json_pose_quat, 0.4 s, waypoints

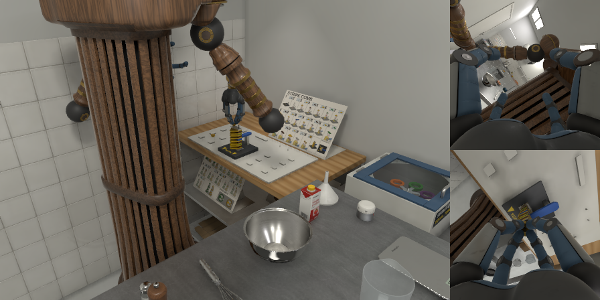R 467 -126 1049, 0 0 -100, -9 -100 0, 13, tips 0 -16 179, 17 0 179, 0 16 179, -17 1 179. L 257 94 1385, -25 -92 30, 38 19 90, 138, tips 0 79 179, 78 0 179, 0 -79 179, -78 0 179. Base. Camera -1030 -999 1714, 76 48 -44, 52 -85 -2
{"right": {"position": [0.467, -0.126, 1.049], "rotation": [0.000, -0.999, 0.046, -0.002], "gripper": 0.013, "thumb": [0.000, -0.016, 0.179], "index": [0.017, 0.000, 0.179], "middle": [0.000, 0.016, 0.179], "ring": [-0.017, 0.001, 0.179]}, "left": {"position": [0.257, 0.094, 1.385], "rotation": [0.772, 0.590, 0.017, -0.235], "gripper": 0.138, "thumb": [0.000, 0.079, 0.179], "index": [0.078, 0.000, 0.179], "middle": [0.000, -0.079, 0.179], "ring": [-0.078, 0.000, 0.179]}, "base": [0.000, 0.000, 0.000]}

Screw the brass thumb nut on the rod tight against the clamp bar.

{"right": {"position": [0.467, -0.126, 1.050], "rotation": [0.000, -0.999, 0.052, -0.002], "gripper": 0.022, "thumb": [0.000, -0.019, 0.179], "index": [0.019, 0.000, 0.179], "middle": [-0.003, 0.025, 0.182], "ring": [-0.017, 0.001, 0.178]}, "left": {"position": [0.258, 0.094, 1.385], "index": [0.079, 0.000, 0.179], "ring": [-0.079, 0.000, 0.179]}}
